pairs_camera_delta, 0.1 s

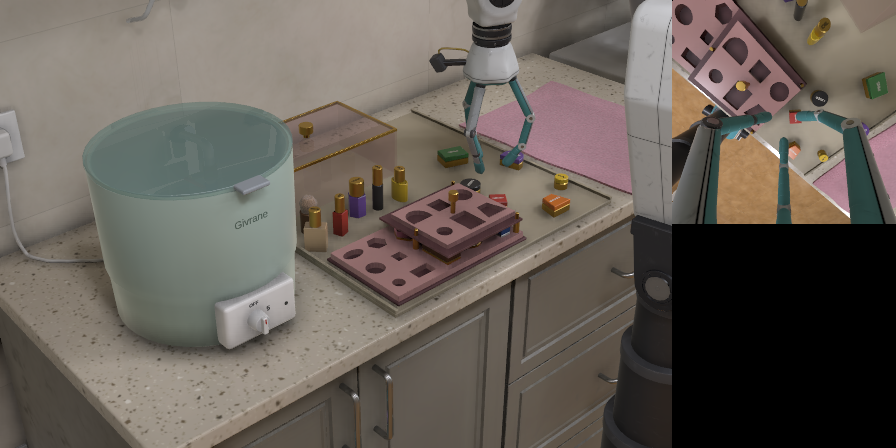R 248 -105 1646, 5 86 51, 56 -45 69, 43, tips 0 -28 199, 24 14 200, -24 14 199. Base. Camera 879, -4 -86 -51

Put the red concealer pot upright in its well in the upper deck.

position x=+11 y=+3 z=+14 rotation rx=-0.5 ry=-9.4 rz=-5.6 thumb thumb_x=+0 thumb_y=+0 thumb_z=+0 index index_x=+0 index_y=+0 index_z=+0 middle middle_x=+0 middle_y=+0 middle_z=+0 | base forward=+0 left=+0 turn_left=+0.0
